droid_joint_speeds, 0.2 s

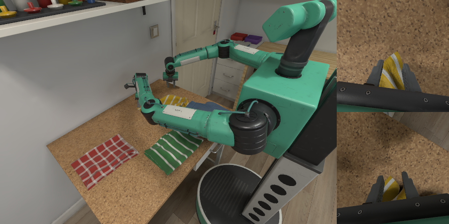R joints 88 22 -102 67 82 -79 99, 751 -174 860, 13 -16 -98, -78 -62 0, 37. L joints 75 7 -76 44 60 -84 73, 807 112 831, 15 12 -98, 61 -79 -1, 39. Torso joints 602. Base. Camera 24 658 1555, 51 -55 -66, -76 -65 -4

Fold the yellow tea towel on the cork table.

[-0.04, -0.10, 0.02, -0.07, -0.02, 0.00, 0.03, 0.66, 0.00, 0.01, 0.00, 0.02, 0.00, -0.01, 0.01, 0.64, 0.000, 0.000, 0.000, 0.00]
